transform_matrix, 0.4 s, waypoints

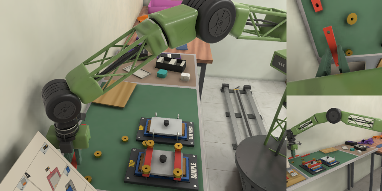R 1160 118 856, 0 0 -100, -95 33 0, 18. Base. Camera 1140 674 1470, -29 -77 -57, -94 34 0
matrix: -0.326 -0.945 0.004 1.160 -0.945 0.326 0.000 0.118 -0.001 -0.004 -1.000 0.856; gripper: 0.018
base: 0.000 0.000 0.000

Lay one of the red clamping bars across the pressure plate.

matrix: -0.313 -0.950 -0.002 1.092 -0.950 0.313 -0.006 0.099 0.007 0.000 -1.000 0.883; gripper: 0.013
